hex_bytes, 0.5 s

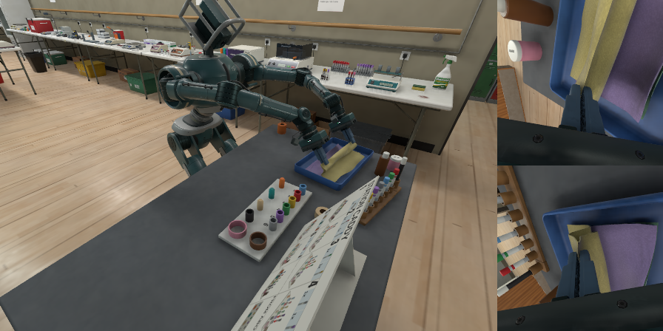R 313 531 847, 49 77 -42, -57 64 52, 2. L 487 530 1033, 48 76 -43, -56 65 52, 3. Base. Camera 1333, 1 55 84, 100 -1 0

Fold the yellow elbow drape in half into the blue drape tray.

7FE9567CE7ED820807FA680094E7C3800800800F4E800800800
